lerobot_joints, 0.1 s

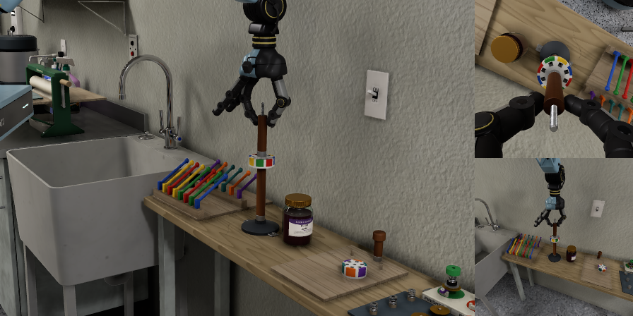R joints 2 40 23 93 -19 51 -117, 762 167 302, 1 0 -100, -81 58 -1, 19, tips 0 -22 176, 30 122 160, 0 20 178, -30 122 160. Torso joints 603. Camera 579 -1423 612, 7 96 -25, 100 -7 1
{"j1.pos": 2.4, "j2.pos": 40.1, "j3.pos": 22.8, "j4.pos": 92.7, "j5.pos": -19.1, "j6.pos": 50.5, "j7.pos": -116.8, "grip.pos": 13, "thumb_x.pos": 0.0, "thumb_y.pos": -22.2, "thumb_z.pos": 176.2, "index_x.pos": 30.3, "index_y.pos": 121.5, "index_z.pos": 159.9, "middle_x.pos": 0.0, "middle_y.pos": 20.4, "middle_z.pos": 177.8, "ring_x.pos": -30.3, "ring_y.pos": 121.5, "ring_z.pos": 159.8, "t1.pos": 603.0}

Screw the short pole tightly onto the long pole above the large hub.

{"j1.pos": -1.6, "j2.pos": 39.1, "j3.pos": 17.0, "j4.pos": 92.8, "j5.pos": -14.5, "j6.pos": 49.9, "j7.pos": -96.1, "grip.pos": 2, "thumb_x.pos": 0.0, "thumb_y.pos": -9.3, "thumb_z.pos": 171.3, "index_x.pos": 30.3, "index_y.pos": 113.4, "index_z.pos": 166.5, "middle_x.pos": 0.0, "middle_y.pos": 2.6, "middle_z.pos": 170.8, "ring_x.pos": -30.3, "ring_y.pos": 113.3, "ring_z.pos": 166.6, "t1.pos": 603.0}
